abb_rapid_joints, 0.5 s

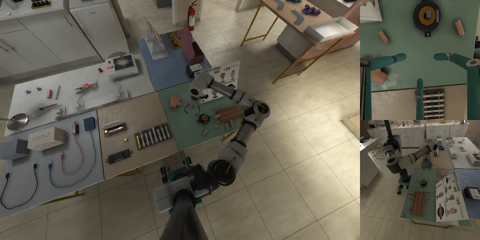R joints 101 62 -86 105 -86 98 79, 490 -264 167, 0 0 -100, -82 58 0, 68, tips 0 -40 200, 35 20 199, -35 20 199. Torso joints 282. Base. Camera 114 -29 1003, 37 -13 -92, -34 -94 0
MoveAbsJ [100.6,62.0,-86.0,105.1,-85.5,97.9,78.8], vmax, fine, tool0;
g_MoveTo 67.6;
Set_thumb [0.0,-40.2,199.6];
Set_index [34.6,20.3,199.2];
Set_middle [-34.7,20.3,199.5];
Set_torso [282.0];
Set_base [0.0,0.0,0.0];

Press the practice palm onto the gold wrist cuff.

MoveAbsJ [100.4,57.8,-86.0,98.5,-86.3,98.0,76.5], vmax, fine, tool0;
g_MoveTo 85.3;
Set_thumb [0.0,-50.9,199.6];
Set_index [43.8,25.5,199.2];
Set_middle [-43.9,25.5,199.5];
Set_base [0.0,-0.1,0.0];
